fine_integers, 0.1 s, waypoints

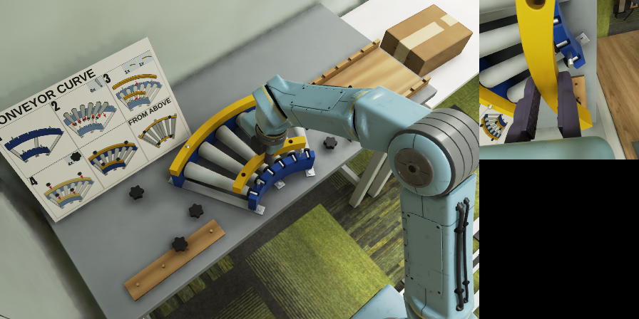R 553 -30 159, 0 7 -100, -100 0 0, 19. Base. Camera 194 335 993, 40 -32 -86, -62 -78 0
55295,-3013,15853,-21834,21933,733,1930,0,0,0

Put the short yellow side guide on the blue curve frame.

54312,-7118,13538,-21852,21951,729,0,-7,51,0
